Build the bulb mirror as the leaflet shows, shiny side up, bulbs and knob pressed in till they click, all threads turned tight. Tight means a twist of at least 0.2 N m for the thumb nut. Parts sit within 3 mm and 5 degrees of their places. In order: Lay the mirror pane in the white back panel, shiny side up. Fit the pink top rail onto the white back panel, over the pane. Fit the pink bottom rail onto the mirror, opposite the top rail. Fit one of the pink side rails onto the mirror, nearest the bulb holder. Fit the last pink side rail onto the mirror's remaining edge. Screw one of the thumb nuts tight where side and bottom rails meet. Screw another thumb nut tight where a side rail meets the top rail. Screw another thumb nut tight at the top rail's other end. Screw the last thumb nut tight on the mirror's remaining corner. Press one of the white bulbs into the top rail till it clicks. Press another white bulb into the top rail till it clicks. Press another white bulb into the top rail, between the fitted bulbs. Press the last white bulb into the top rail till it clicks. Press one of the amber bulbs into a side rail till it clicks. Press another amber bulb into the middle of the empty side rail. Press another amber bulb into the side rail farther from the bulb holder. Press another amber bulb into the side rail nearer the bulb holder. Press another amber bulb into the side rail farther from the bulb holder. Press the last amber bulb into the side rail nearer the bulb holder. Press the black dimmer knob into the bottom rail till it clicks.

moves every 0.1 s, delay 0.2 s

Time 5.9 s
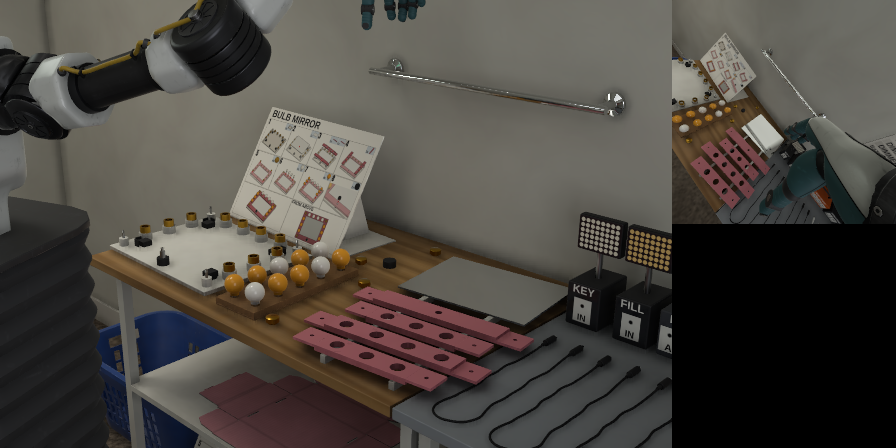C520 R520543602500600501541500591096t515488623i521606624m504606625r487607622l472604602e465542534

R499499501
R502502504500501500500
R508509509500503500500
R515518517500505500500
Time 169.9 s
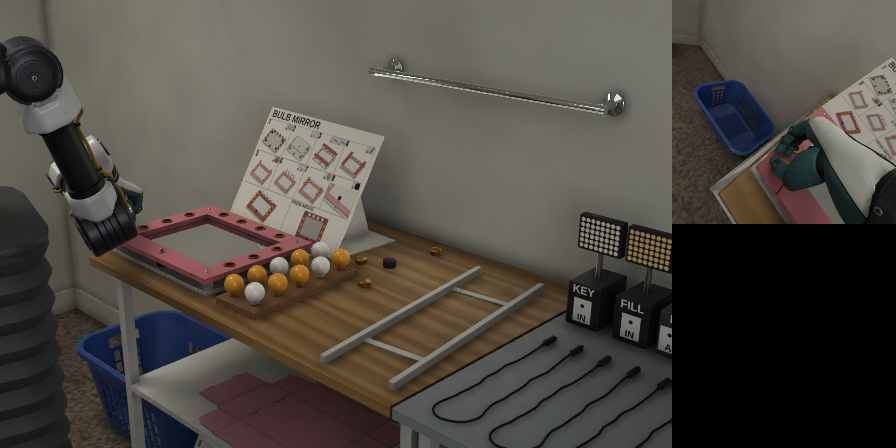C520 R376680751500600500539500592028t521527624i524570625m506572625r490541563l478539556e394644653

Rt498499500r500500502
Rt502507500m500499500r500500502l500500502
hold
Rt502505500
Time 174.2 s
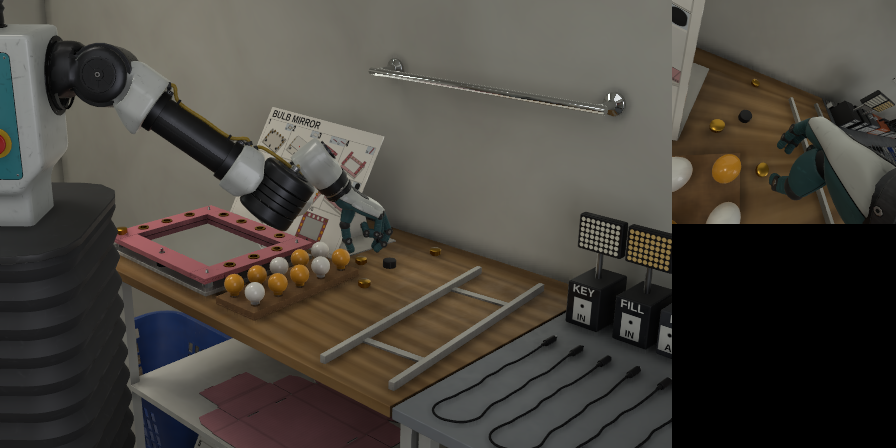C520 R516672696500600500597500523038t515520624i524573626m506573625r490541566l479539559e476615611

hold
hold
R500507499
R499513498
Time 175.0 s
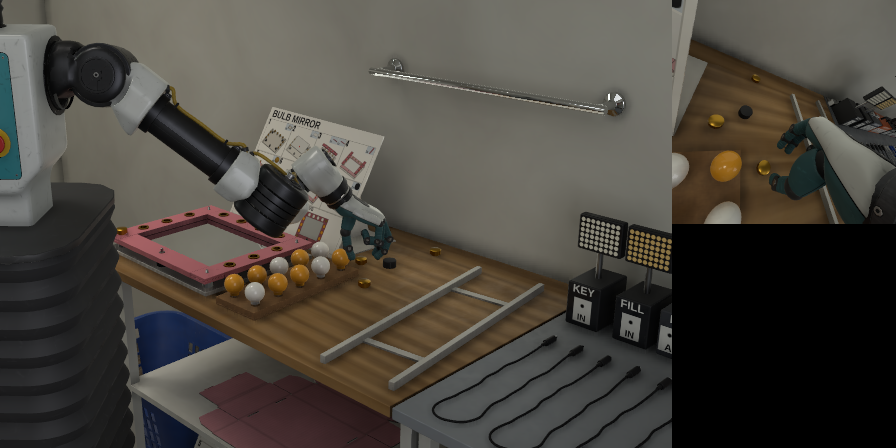C520 R516676696500600500597500522038t515520624i524573626m506573625r490541566l479539559e473618611

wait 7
R500498500
hold
hold
hold
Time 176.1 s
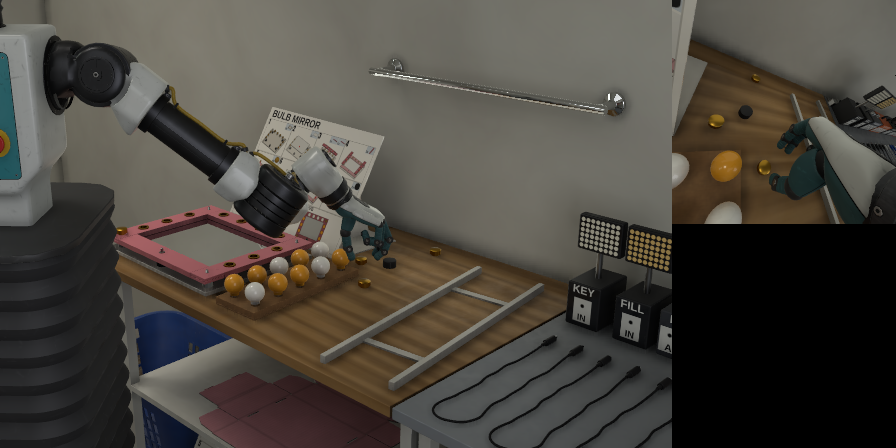C520 R516676696500600500597500523038t515520624i524573626m506573625r490541566l479539559e474618611

R499512500
R499526501
R499531501
R499526501
R499519500
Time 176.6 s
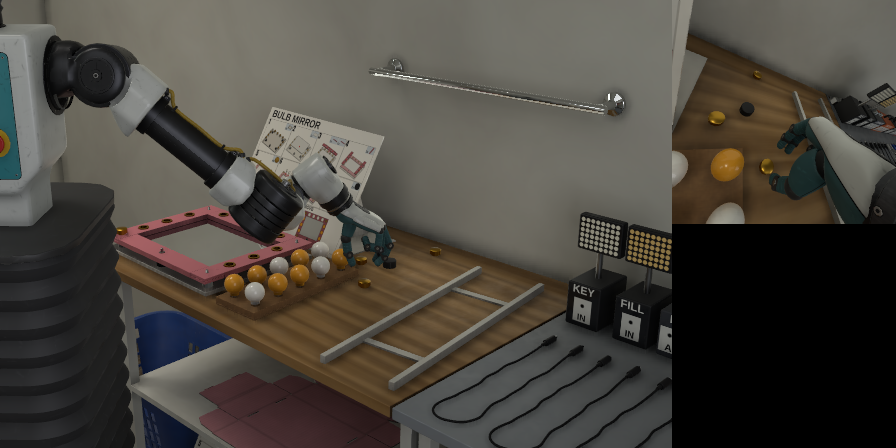C520 R516681696500600500597500523038t515520624i524573626m506573625r490541566l479539559e470622612

R498513500
R499506500
hold
hold
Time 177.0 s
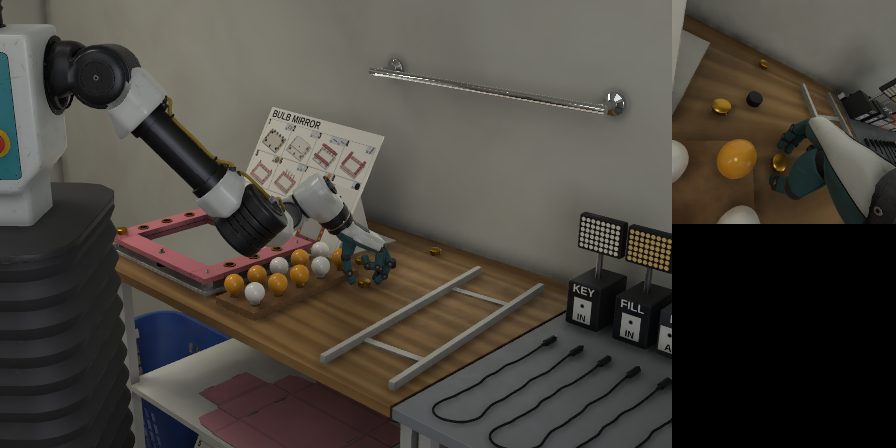C520 R516690696500600500597500523038t515520624i524573626m506573625r490541566l479539559e464628614

hold
Rt500505500i500494500m500495500
hold
Rt500505500i500494500m500495500
Rt500504500i500494500m500495500
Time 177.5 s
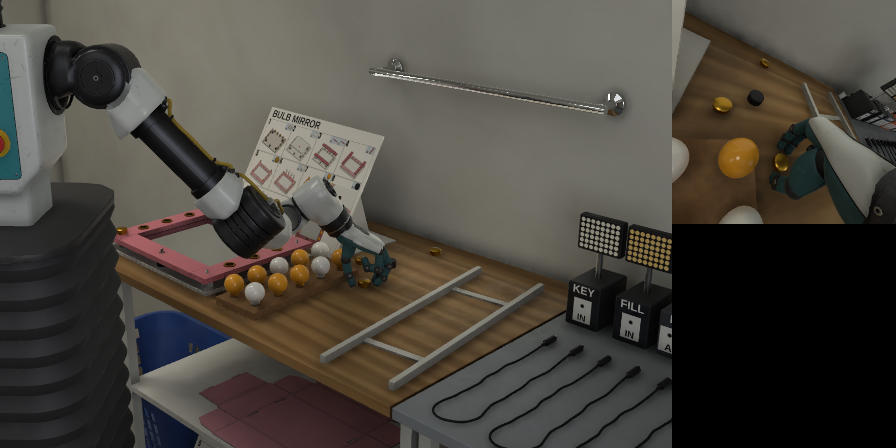C520 R516691696500600500597500523033t515522624i524570626m506571625r490541566l479539559e464629615

Rt500504500i500494500m500495500
Rt500504500i500494500m500495500
Rt500499500i500494500m500497500
Rt500503499i499498499m500498499
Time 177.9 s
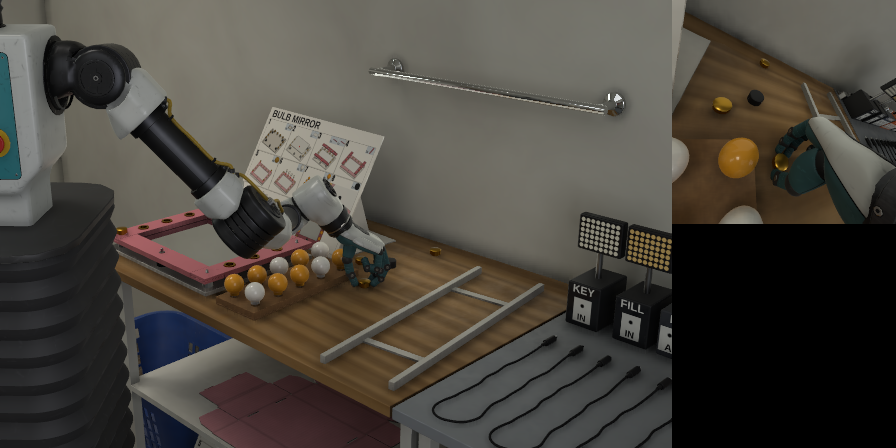C520 R516691696500600500597500523023t515527625i524563626m506565626r490541566l479539559e464629615

Rt501508498i499497498m500497498r500500498l500500499
Rt501515496i499496498m500495498r500500497l500500497
Rt501513497
Rr500500497
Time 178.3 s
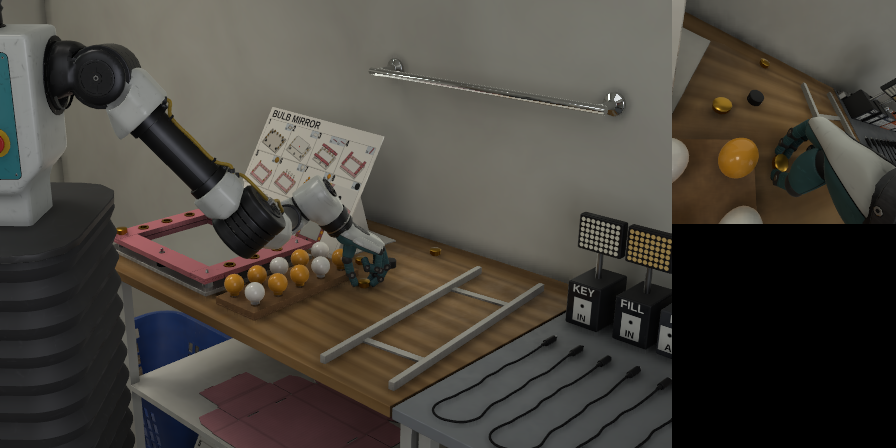C520 R516691696500600500597500523021t515527624i524561625m506564625r490541565l479539559e464629615

Rt500510498r500500497l501501498
Rl501501498
Ri499494498m499494497r500500497l501501498
R499497500t501511497l500500498
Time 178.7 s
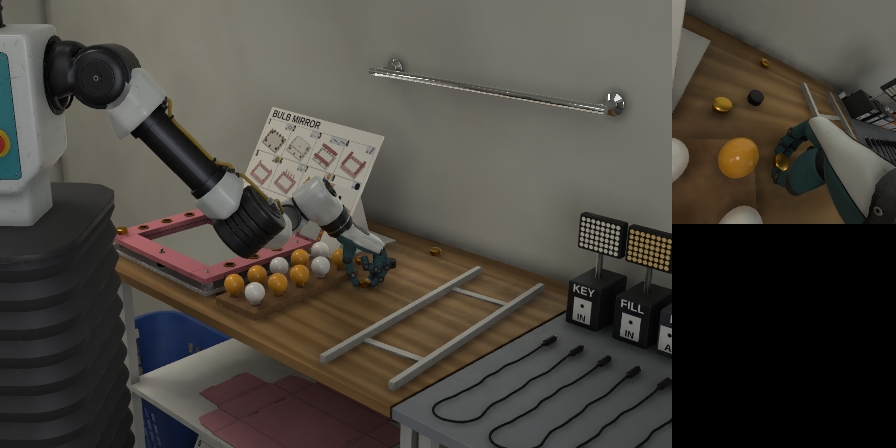C520 R516691696500600500597500523019t515529624i524562625m506564626r490541561l479540555e464629615

R499492500r500500497l500500498
R499485500m500494498l500500498
R499472500t501512497r500501497l500501498
R498462501500498500500
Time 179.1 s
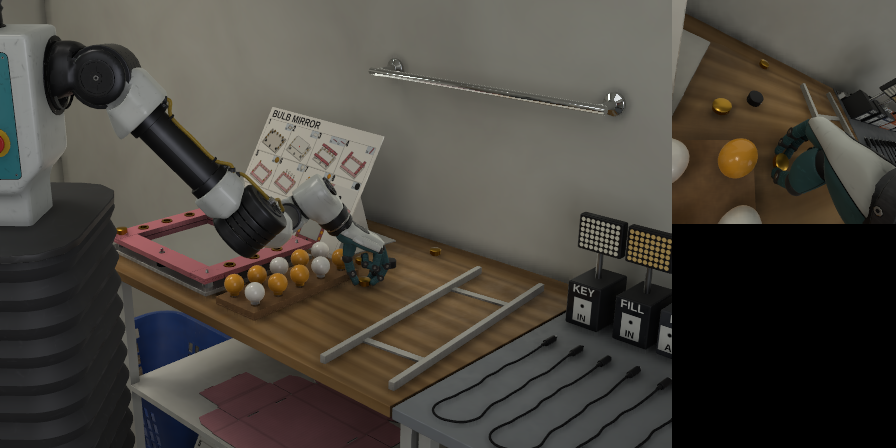C520 R516689696500600500597500523019t515529624i524561625m506564625r490541558l479540553e465628614

R494459506500489500500
R488464512500479500500r499501499l500501499
R482476517500471500500
R480487520500468501500
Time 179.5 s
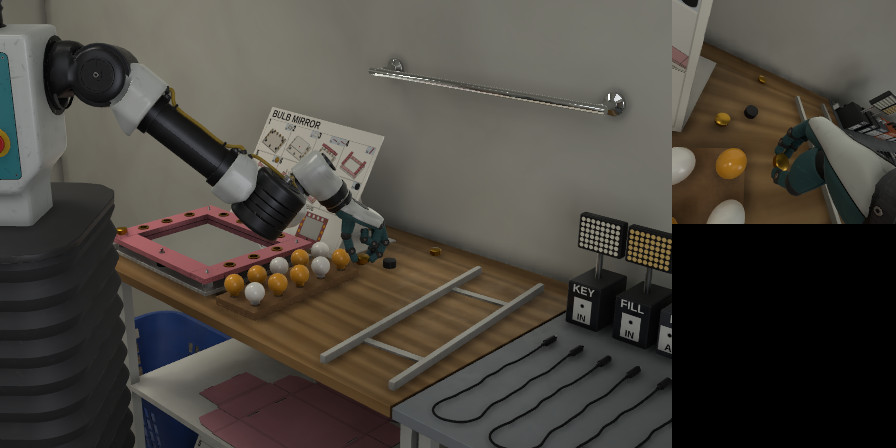C520 R515676698500600500595500532019t515529624i524561625m506564625r490541557l479541551e473619611

R480496520500467501500
R481498521500466500500
R480498521500466500500
R480498521500467500500
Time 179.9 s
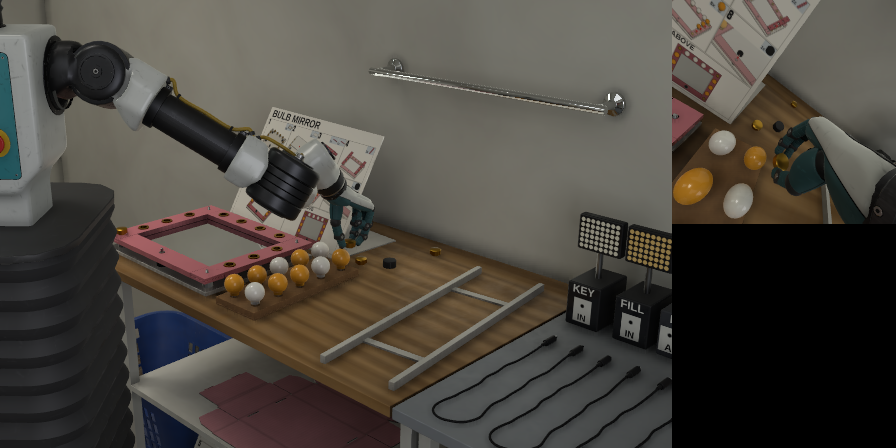C520 R508672705500600500572500569019t515529624i524561625m506564625r490542556l478542551e479610608

R480499520501466500500
R481499520501466500500
R481498520500466500500
R480498520500467501500
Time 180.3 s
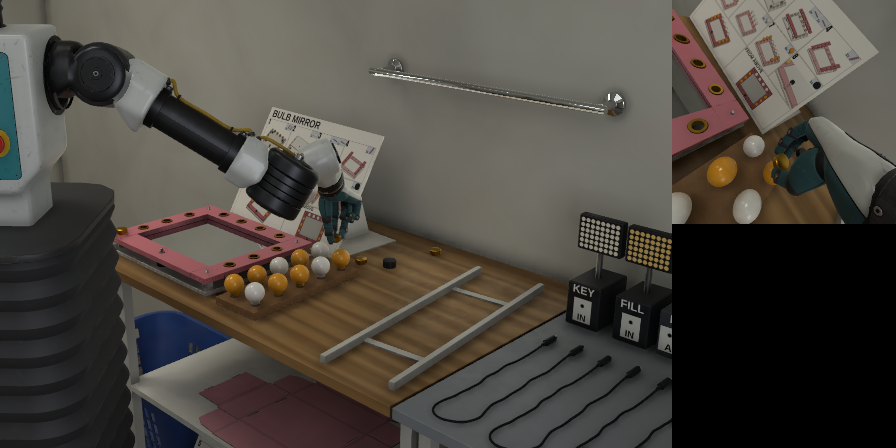C520 R500672713500600500533500595019t515529624i524561625m506564625r490542556l478542551e479611611

R480498520500466500500
R481498520500466500500
R480498520500466500500
R480498520500466500500
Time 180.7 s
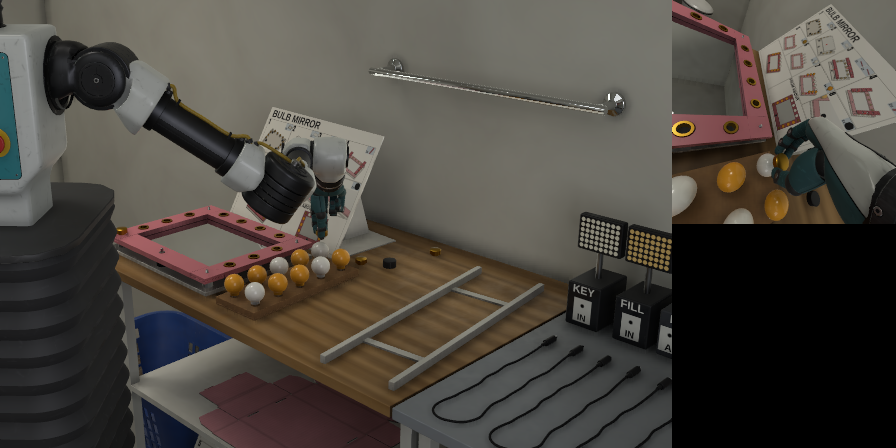C520 R492672722500600499481501598019t515529624i524561625m506564625r490542556l478542551e475617623

R480498520501466500500
R481499520501467500500
R482502518500470500500
R485506514500475499500
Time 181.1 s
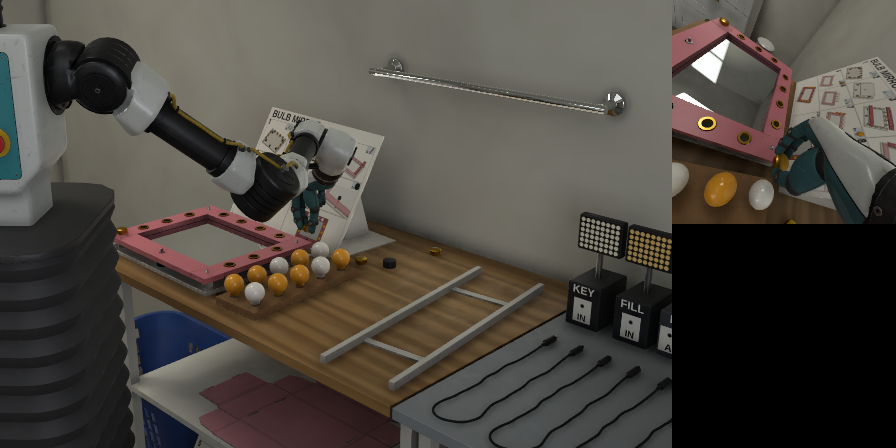C520 R484672730500600500439500579019t515529624i524561625m506564625r490542556l478542551e467620641

R489508509500483499500
R494507504500491500500
R498503500500496500500
hold
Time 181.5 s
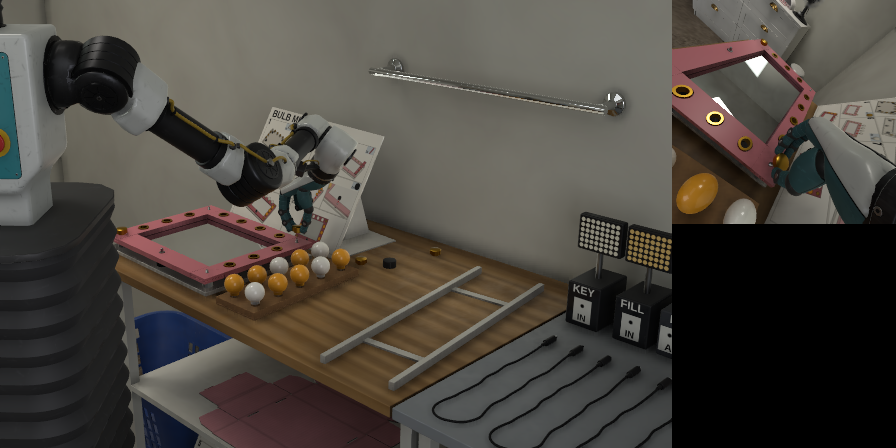C520 R479675735500600500421500561019t515529624i524561625m506564625r490542556l478542551e461620653

hold
hold
hold
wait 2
R498498498
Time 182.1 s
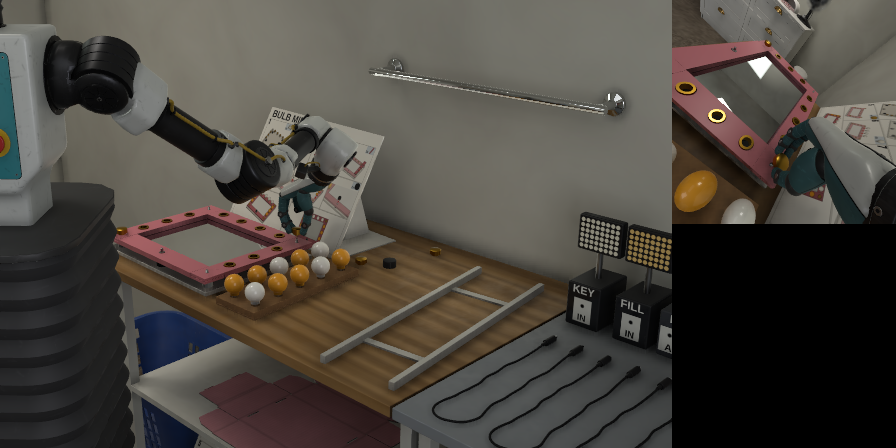C520 R479676735500600500420500560019t515529624i524561625m506564625r490542556l478542551e460619656

hold
R499498498
hold
hold
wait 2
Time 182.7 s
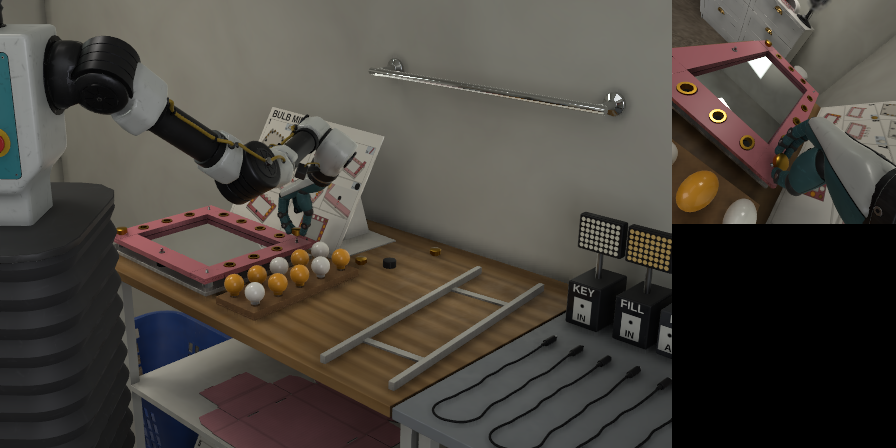C520 R479676735500600500420500560019t515529624i524561625m506564625r490542556l478542551e460619655

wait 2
R498502498
R498507497500501500500
R498507496
R499502497
R499499499
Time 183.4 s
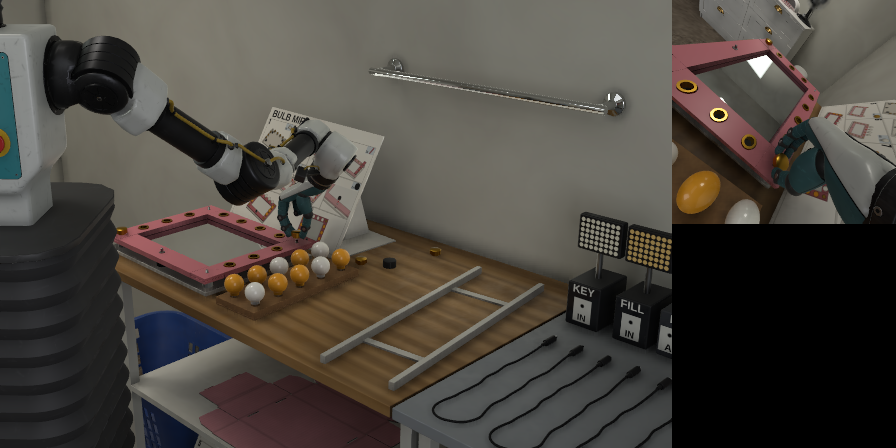C520 R479679734500600500420500561019t515529624i524561625m506564625r490542556l478542551e459620655

R499499500
R498499500
R497499499
hold
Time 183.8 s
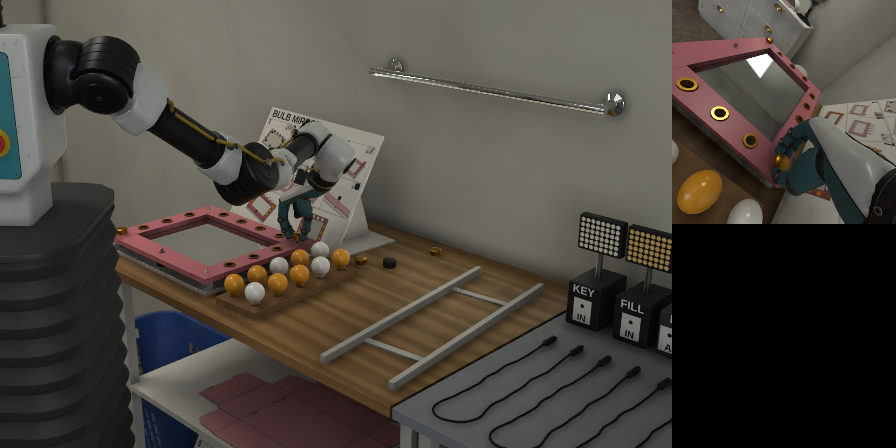C520 R479679734500600500420500560019t515529624i524561625m506564625r490542556l478542551e459620655

R499498498
R499499498
R499499498500503500500
R499499499500518499500
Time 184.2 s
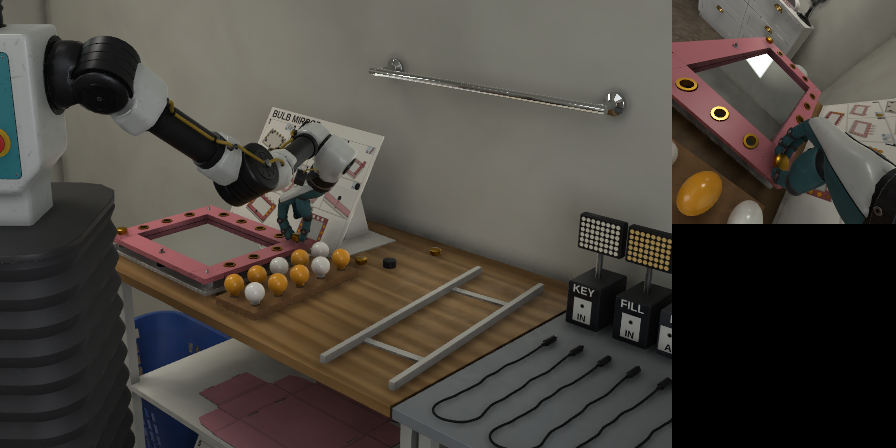C520 R479680734500600500420500561019t515529624i524561625m506564625r490542556l478542551e459620655

R499498499500534499500
R499498498500543500500
R499498499501546500500
R499499500501546500500
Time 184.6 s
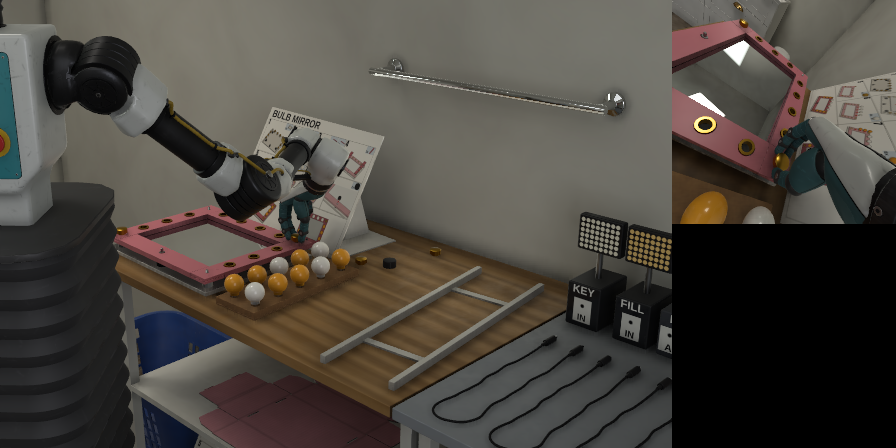C520 R479680734500600499442501582019t514529624i524561625m506564625r490542556l478542551e460624647

R498498500501544500500
R499496500500529500500
R499494499500513499500
R499494499i498494498m500492497r500501500
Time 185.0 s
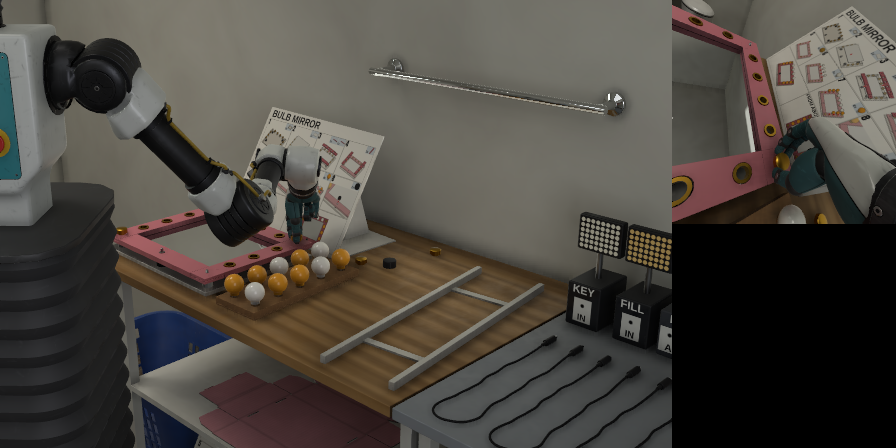C520 R479680734499600501499499600019t514529624i524561625m506565625r490542556l478542551e458631634

hold
hold
Rt501505498i499496499m500496498
R500496499t499500500i501500500m500499500r500499500
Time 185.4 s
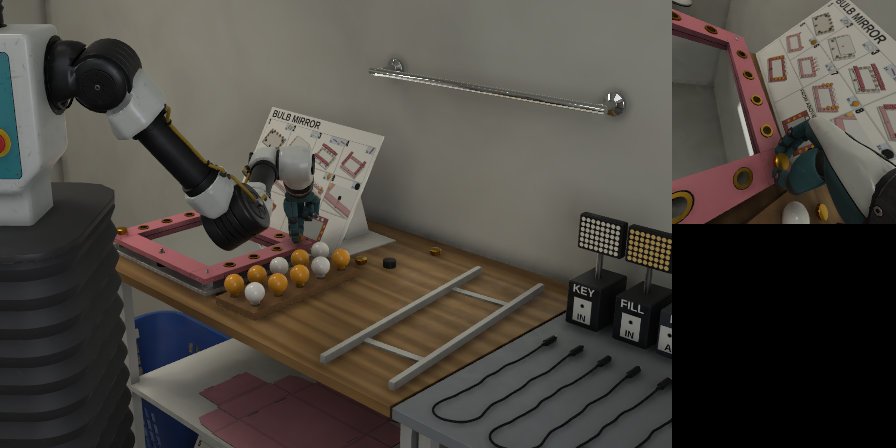C520 R479679734500600500504500600019t514529624i524562625m506565626r490543556l478542551e456633633

R500497499t500498500i500502500m500502500
R502498499t500496500i500504500m500504500
R509499498t501493500i500509500m500507500r500499502l500499501
R517499500t501495500i499509499m500505499l501497503
R515499508i499507499r500499506l500499504
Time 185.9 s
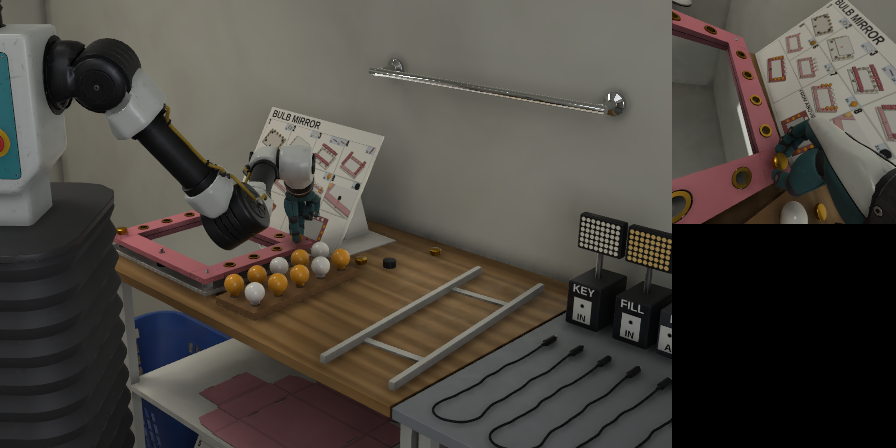C520 R480679734500600500504500600028t514525624i525567626m506569626r490542556l478542551e457632634

R505499515i499502500l500499503
R489499512i500499500l500499506
R479498504m500499500r500500502
R473498500i500498500r500500502
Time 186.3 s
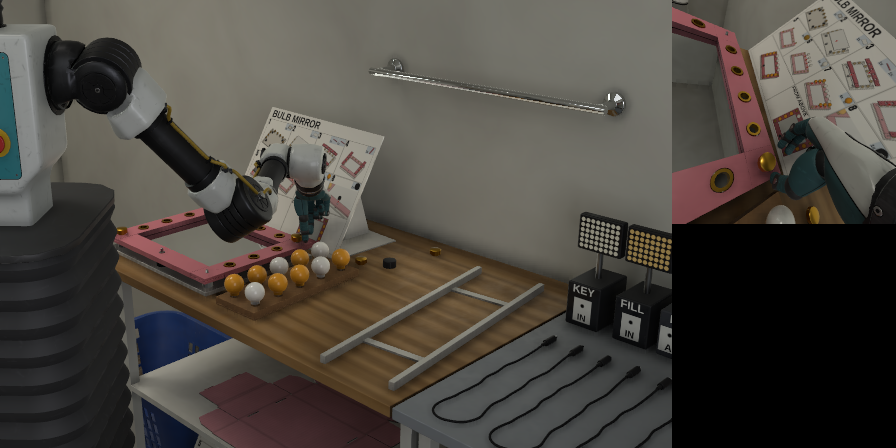C520 R484679738500600500504500600036t514522624i524574625m506572625r490541562l478540555e457631638

R472498499t507503500r500500502
R474498486t509507500r500500502
R484499471t506508500r500500502
R500500473t501502500
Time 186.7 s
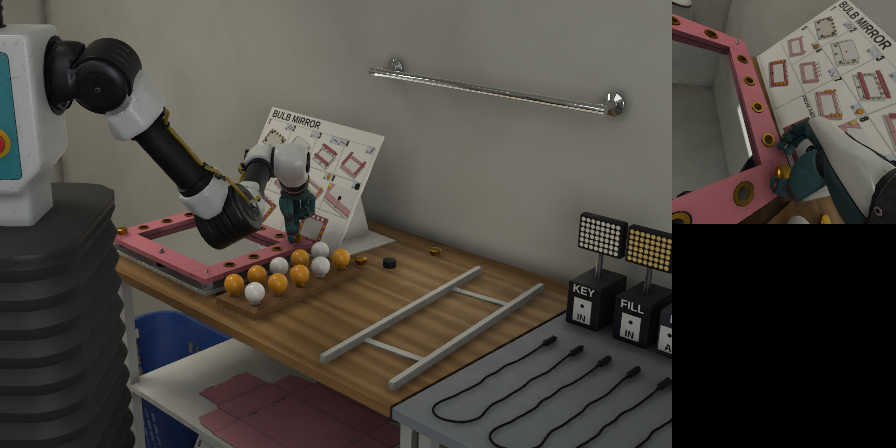C520 R475679738500600501504499600037t514519624i524571625m506571625r490541564l478539559e452634638

R515499488t499500500
R523498498
R528499499
R528499496t499499500m498490498
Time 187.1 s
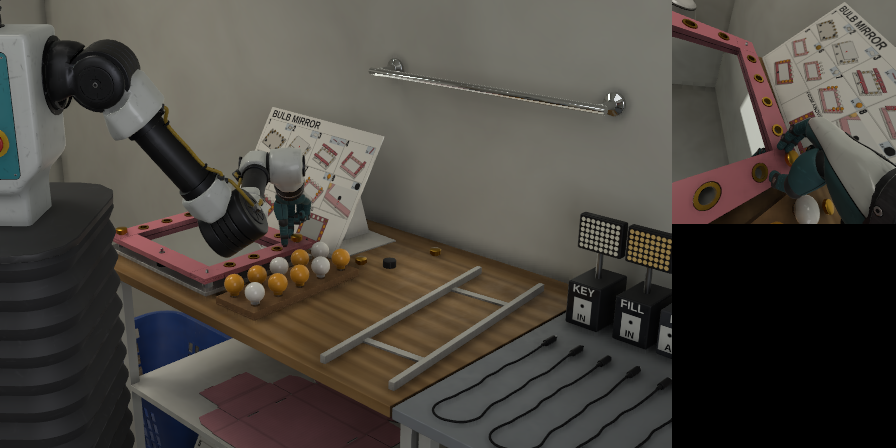C520 R476679731500600501503499600038t516523624i524571625m508580627r490540566l478539559e457633629

R525499496m499489498
R514499512i498491499m500496499
R498498529i498490499m500501500
R483497527i500497500
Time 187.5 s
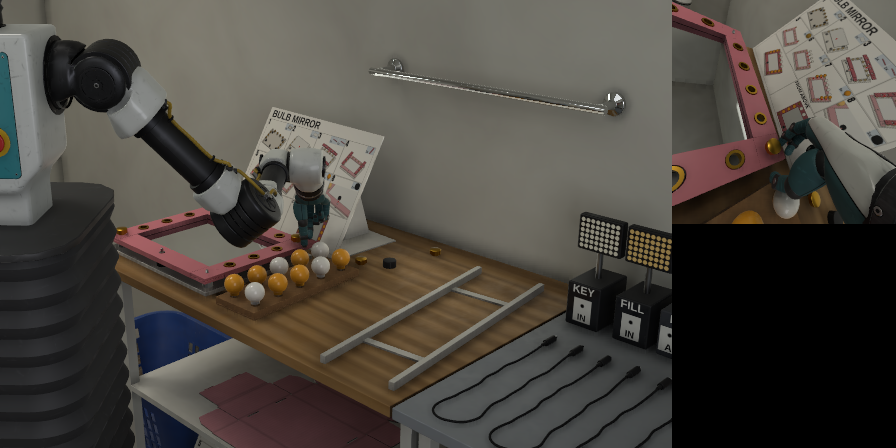C520 R486680731500600500504500600035t515522624i524575626m506570625r490540566l478539559e461630629

R476498511i500501500
R474499502
R473498500t506503500
R476498486t508508500
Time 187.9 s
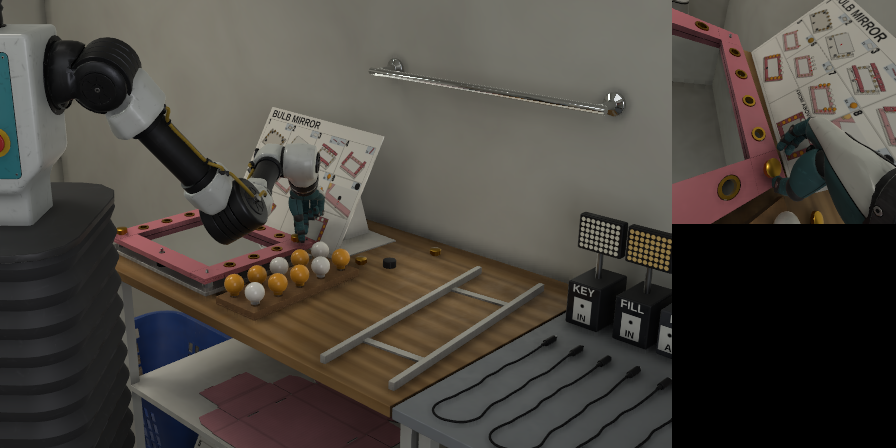C520 R480680738501600500504500600039t509517624i524570625m506571625r490540566l478539559e455632638

R484498470t504508499
R500500473t500502500
R515498489
R523498498t498498500
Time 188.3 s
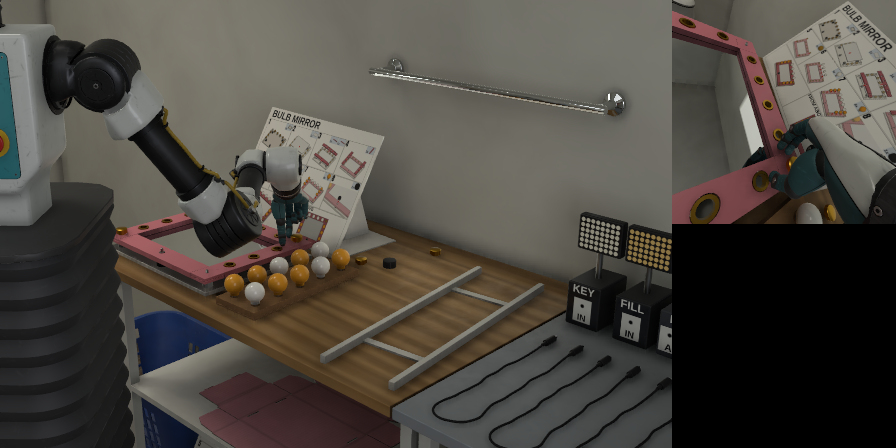C520 R473680731501600501504499600033t517524624i523572625m506572625r490540566l478539559e455635628

R528499499t499499500
R528499496m498490498
R525499496m499489498
R513499512i498491499m500496499
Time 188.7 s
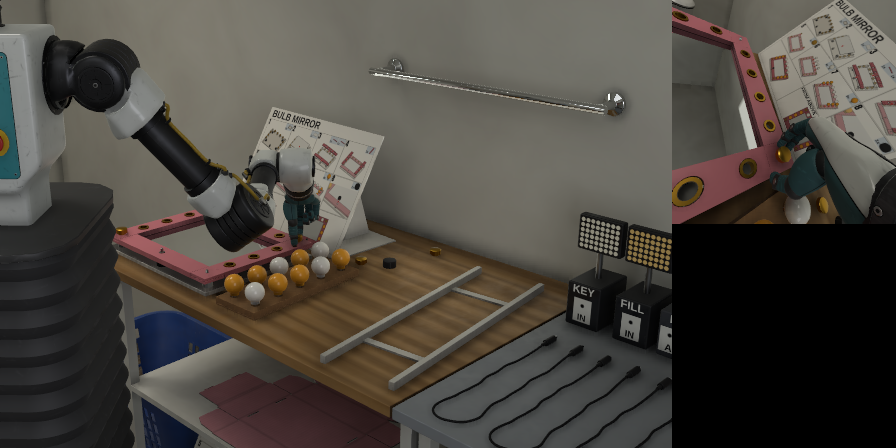C520 R480680731500600501503499600039t515522624i525577626m506576626r490540566l478539559e458632629

R499498529i499490499m500501500
R483497527i500497500
R476498511i500500501
R474499501i500502500
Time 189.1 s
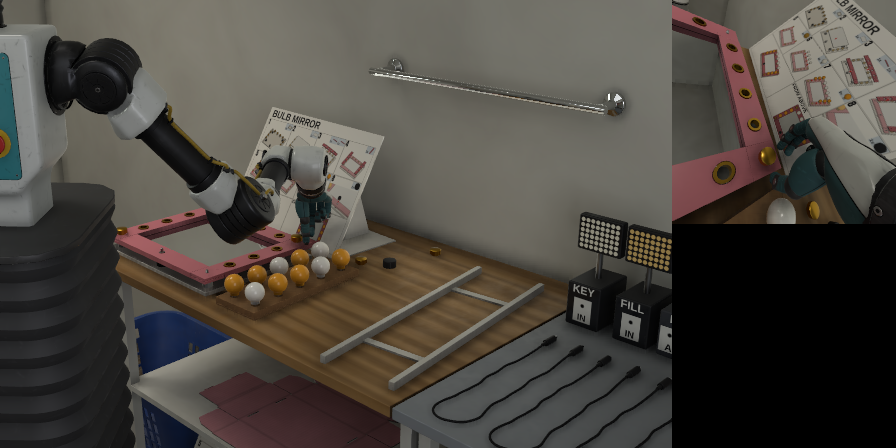C520 R484680737500600501504500600033t515522624i523570625m506570625r490540566l478539559e458631636

R473498500t506504500i500501500
R476497486t508508500
R484498471t505507500
R500500473t501501500
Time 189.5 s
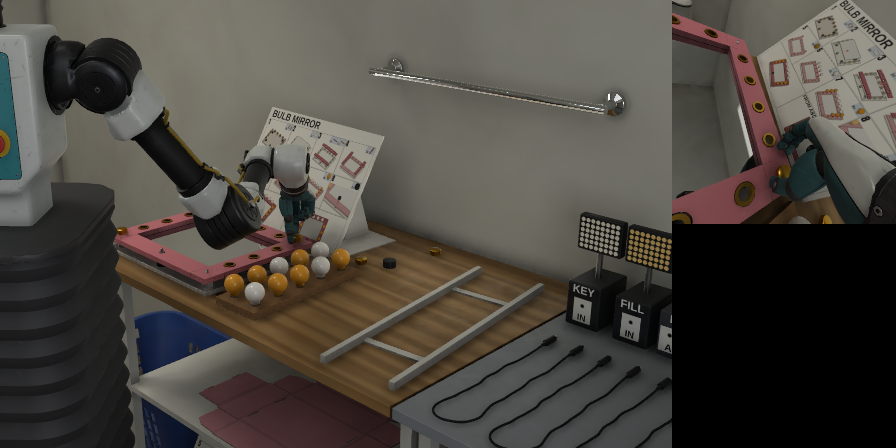C520 R474679737500600501504499600035t515521624i524571625m506571625r490540566l478539559e452635636

R515499488t499499500
R523498498
R528499499
R528499496t499500500m498490498
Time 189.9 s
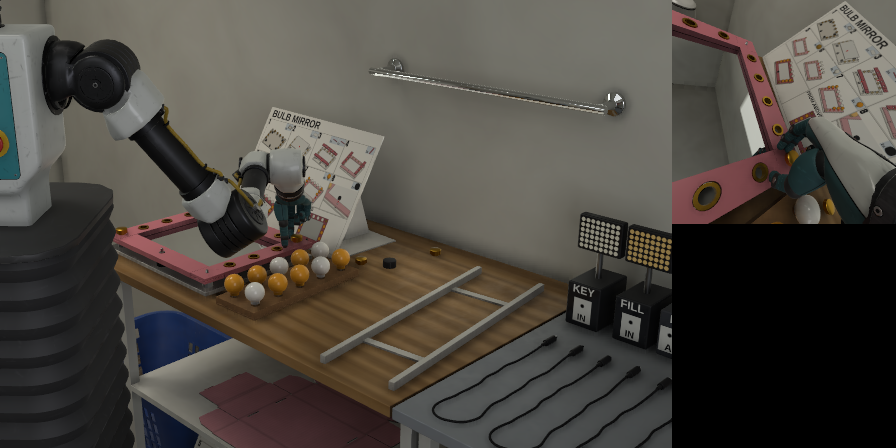C520 R476680731500600501503499600038t516522624i524571625m508580627r490540566l478539559e457633629

R526499496m499489498
R514498512i498491499m500496499
R498498529i498490499m500501500
R483497527i500498500
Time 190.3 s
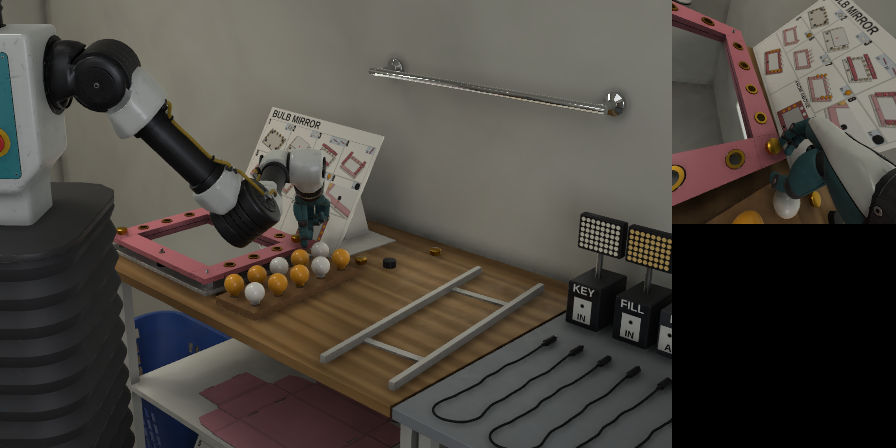C520 R486680732500600500504500600034t515522624i524573626m506569625r490540566l478539559e460630631

R476498511i500501500
R474499502
R472498500t506503500
R476497486t507507500
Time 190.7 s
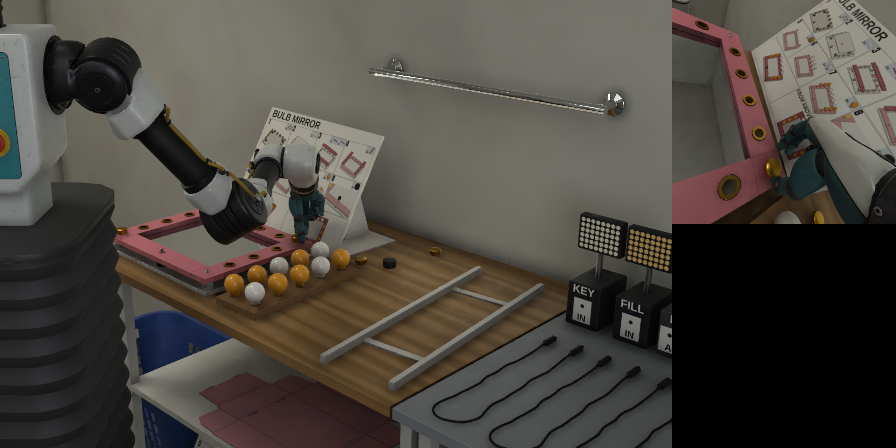C520 R479680738501600500504500600040t509516624i524571625m506571625r490540566l478539559e453633638

R484498470t504507499
R500500473t500502500
R514498489t499500500
R524498499
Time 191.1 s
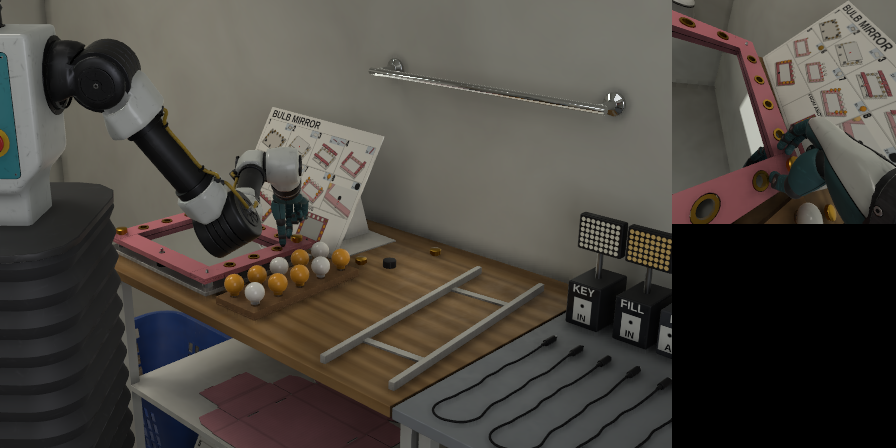C520 R473680730500600501504499600033t516523624i524571625m506572625r490540566l478539559e454635628

R528499499
R529500496m498490498
R525499494m499490498
R515498503i498491499
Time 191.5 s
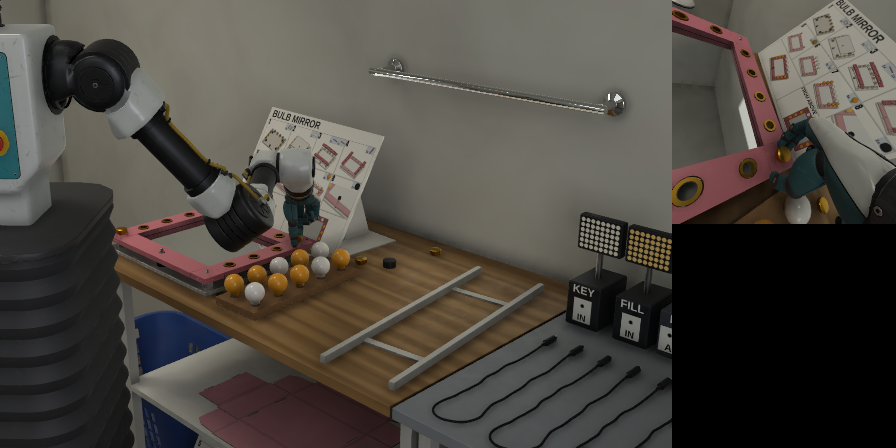C520 R480680731500600501503499600039t515523624i525577626m506577626r490540566l478539559e458632629

R503498512i499490499m500500501
R496498514i500497500m500502501
R497498507i500501500
hold
